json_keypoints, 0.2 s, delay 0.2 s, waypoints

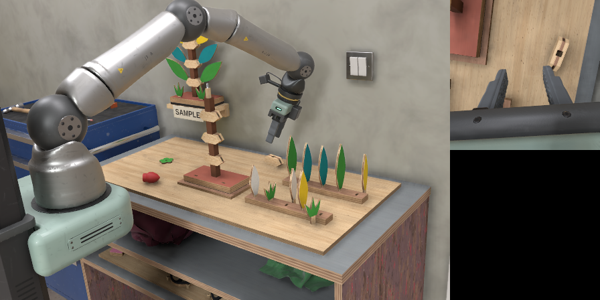R 666 -79 131, -10 38 -92, 97 23 -1, 46. Base. Camera -467 -902 593, 70 63 -33, 65 -76 -8
{"arm": {"points": [677.4, -124.0, 241.6, 633.9, -86.4, 131.3, 698.0, -71.4, 130.8]}, "base": [0.0, 0.0, 0.000]}

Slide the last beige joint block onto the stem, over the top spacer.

{"arm": {"points": [695.8, -122.6, 204.9, 665.8, -65.2, 98.7, 731.5, -68.4, 98.8]}, "base": [0.0, -0.2, 0.000]}
